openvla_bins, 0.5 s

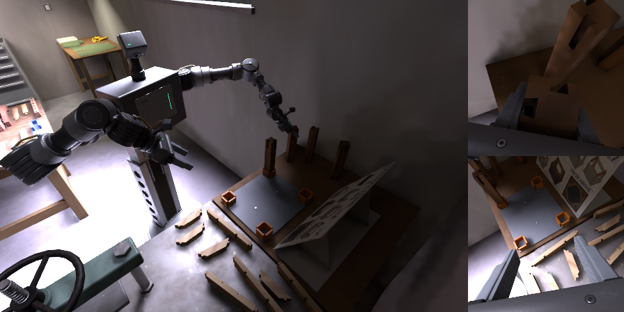R -159 11 770, 66 40 64, 36 57 -73, 70. L 369 -136 1398, 69 50 52, 14 62 -77, 44. Base. Camera 1801, -4 -78 -63

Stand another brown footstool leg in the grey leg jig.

128 128 128 128 128 128 162 125 116 109 128 131 131 78 128 128 128
